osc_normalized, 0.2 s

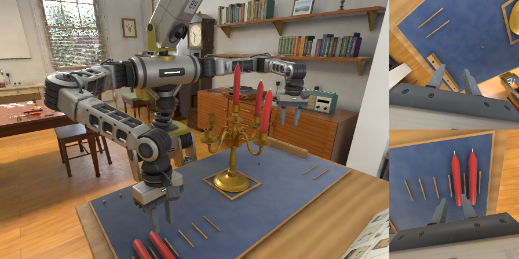R 533 -275 908, 5 1 -100, 16 -99 0, 32. L 425 377 1013, 0 0 -100, -67 -75 0, 43. Base. Camera 941 -453 1316, -78 52 -35, 56 83 -1

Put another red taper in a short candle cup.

[0.015, -0.058, -0.094, -0.006, 0.058, -0.133, 0.41, 0.000, 0.000, 0.000, 0.000, 0.000, 0.000, 0.23, 0.000, 0.000, 0.000]
